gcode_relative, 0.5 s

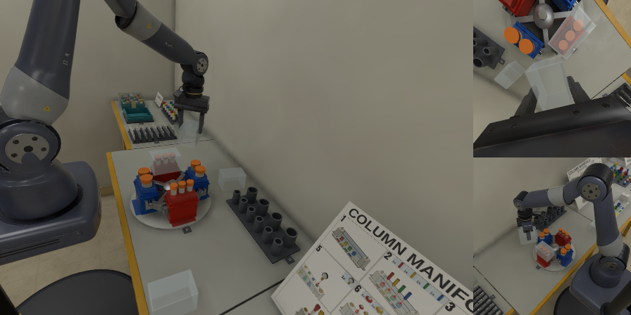R 486 132 1018, 0 0 -100, -83 56 0, 59. Base. Camera 195 -583 1363, 50 70 -50, 85 -50 15

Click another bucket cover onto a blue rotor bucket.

G91 G1 X-10.1 Y-78.8 Z27.3 A0.1 B0.3 C19.3 S50.2
